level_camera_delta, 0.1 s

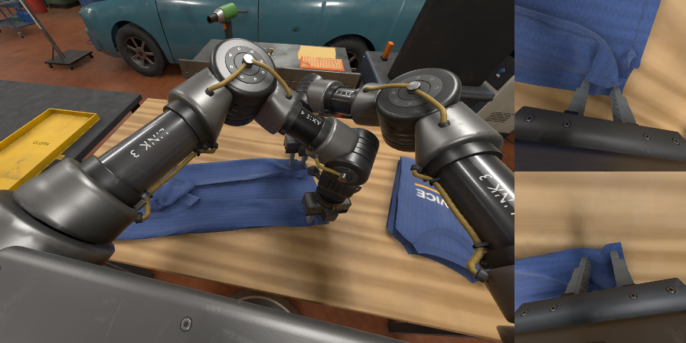R 149 544 478, 0 100 0, 100 0 7, 34. L 179 546 253, 0 100 0, 100 0 8, 34. Base. Head 12 52. Camera 562, 0 78 62, 100 0 0

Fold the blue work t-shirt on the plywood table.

R496503499500500500495 L497501500500500500495 B500500500 E500500
